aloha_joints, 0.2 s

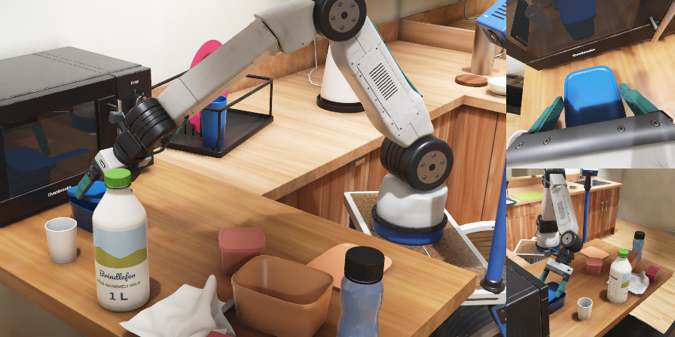R joints -17 30 94 129 -43 97, 952 63 86, 51 -40 -76, -69 -72 -9, 102. Camera 788 1521 732, -10 -92 -38, -99 10 2
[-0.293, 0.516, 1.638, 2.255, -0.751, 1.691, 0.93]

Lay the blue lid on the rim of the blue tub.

[-0.295, 0.524, 1.642, 2.243, -0.744, 1.708, 0.88]
